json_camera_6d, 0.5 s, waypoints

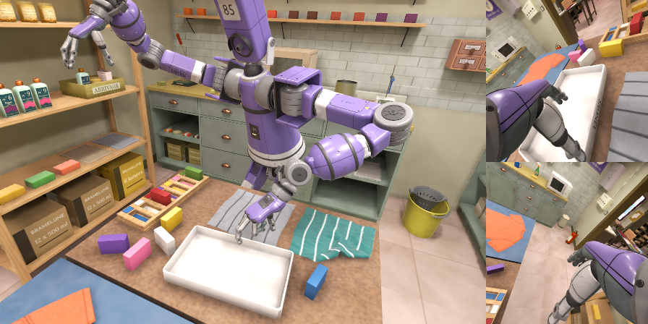R -478 -310 829, -4 88 47, -72 30 -63, 96, tips 15 -12 123, 21 106 124, 4 106 125, -13 107 122. L 40 211 786, -5 89 46, 90 -16 41, 96, tips 15 10 124, 24 -104 125, 7 -104 125, -10 -40 66. Base. Camera 1449, 4 -88 -46
{"right": {"position": [-0.478, -0.310, 0.829], "rotation": [0.691, 0.361, -0.626, -0.722, 0.296, -0.626], "gripper": 0.096, "thumb": [0.015, -0.012, 0.123], "index": [0.021, 0.106, 0.124], "middle": [0.004, 0.106, 0.125], "ring": [-0.013, 0.107, 0.122]}, "left": {"position": [0.040, 0.211, 0.786], "rotation": [-0.433, -0.436, 0.789, 0.900, -0.159, 0.406], "gripper": 0.096, "thumb": [0.015, 0.010, 0.124], "index": [0.024, -0.104, 0.125], "middle": [0.007, -0.104, 0.125], "ring": [-0.010, -0.040, 0.066]}, "base": [0.000, 0.000, 0.000]}

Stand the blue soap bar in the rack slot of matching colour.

{"right": {"position": [-0.478, -0.310, 0.829], "rotation": [0.691, 0.361, -0.626, -0.722, 0.296, -0.626], "gripper": 0.096, "thumb": [0.015, -0.012, 0.123], "index": [0.021, 0.106, 0.124], "middle": [0.004, 0.106, 0.125], "ring": [-0.013, 0.107, 0.122]}, "left": {"position": [0.206, 0.279, 0.697], "rotation": [-0.776, -0.323, 0.542, 0.629, -0.331, 0.703], "gripper": 0.096, "thumb": [0.015, 0.010, 0.124], "index": [0.024, -0.104, 0.125], "middle": [0.007, -0.104, 0.125], "ring": [-0.010, -0.041, 0.066]}, "base": [0.000, 0.000, 0.000]}
